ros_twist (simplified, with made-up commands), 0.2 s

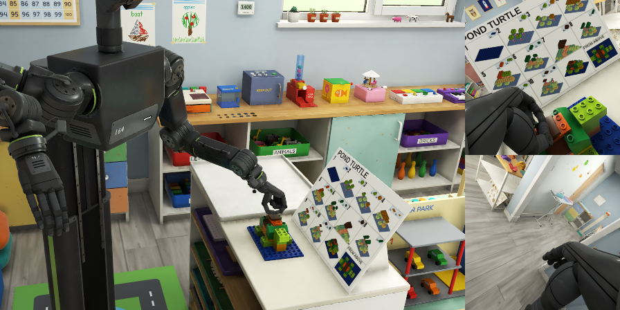R 277 -442 420, -1 0 -100, 92 -39 0, 81, tips 13 -10 103, 18 89 104, 3 90 105, -11 90 102, -24 88 86. L 420 321 91, 18 -18 -97, -73 -68 -1, 0, tips 15 -33 89, 17 -43 90, 5 -37 61, -8 -34 55, -18 -33 49. Base. Camera 926 -1015 910, -41 82 -40, 88 47 5

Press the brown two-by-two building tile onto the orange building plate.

right_twist: {linear: {x: 0.000, y: 0.000, z: 0.000}, angular: {x: 0.00, y: 0.00, z: 0.00}}
right_gripper: {position: 0.081}
right_thumb: {thumb_x: 0.000, thumb_y: 0.000, thumb_z: 0.000}
right_index: {index_x: 0.000, index_y: 0.000, index_z: 0.000}
right_middle: {middle_x: 0.000, middle_y: 0.000, middle_z: 0.000}
right_ring: {ring_x: 0.000, ring_y: 0.000, ring_z: 0.000}
right_little: {little_x: 0.000, little_y: 0.000, little_z: 0.000}
left_twist: {linear: {x: 0.001, y: 0.002, z: 0.006}, angular: {x: -0.04, y: 0.00, z: 0.00}}
left_gripper: {position: 0.000}
left_thumb: {thumb_x: -0.003, thumb_y: -0.001, thumb_z: 0.005}
left_index: {index_x: -0.001, index_y: -0.012, index_z: 0.003}
left_middle: {middle_x: 0.000, middle_y: 0.005, middle_z: 0.003}
left_ring: {ring_x: 0.000, ring_y: 0.000, ring_z: 0.000}
left_little: {little_x: 0.000, little_y: 0.000, little_z: 0.007}
cmd_vel: {linear: {x: 0.000, y: 0.000}, angular: {z: 0.00}}
